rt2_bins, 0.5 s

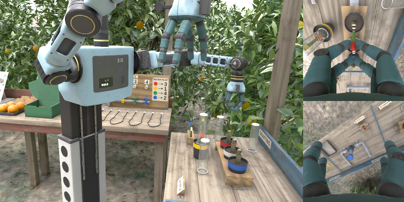R 557 -173 555, 0 0 -100, 0 100 0, 112, tips 19 -66 131, 19 66 131, -19 66 131, -19 -66 131. L 478 481 270, 2 -5 -100, 86 51 -1, 5, tips 18 10 131, 19 -11 131, -19 -5 129, -19 7 129. Base. Camera 844 -669 592, -59 77 -25, 79 62 3

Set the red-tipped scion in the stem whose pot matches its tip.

0 128 128 128 128 128 128 0 128 128 128 128 128 128 128 128 128 128 128 128 128 129 99 128 128 128 255 128 128 128 128 128 128 128 128 128 128 128 128 128 128 128
